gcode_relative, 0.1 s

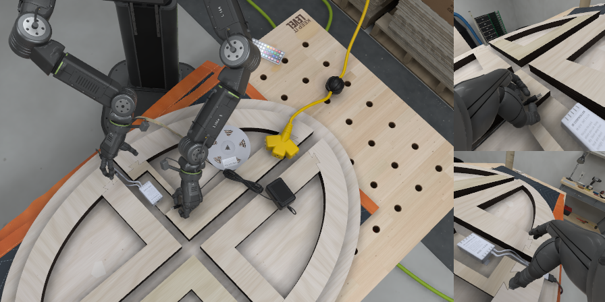R 614 21 105, 25 28 -93, 75 -66 0, 81, tips 12 -10 103, 20 89 104, 5 90 105, -8 34 55, -18 32 50. L 718 189 46, 19 -40 -90, -89 -46 2, 8, tips 15 -25 91, 15 -54 91, 5 -36 63, -8 -34 56, -18 -33 50. Camera 1195 257 1643, -39 4 -92, -5 100 6

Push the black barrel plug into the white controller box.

T1 G91 G1 X0.0 Y-0.1 Z0.0
T2 G91 G1 X0.0 Y-0.1 Z0.0 A0.0 B0.0 C0.0 S4.7
T2 M100 (thumb) -0.5 2.3 0.1
T2 M100 (index) -0.3 2.2 0.2
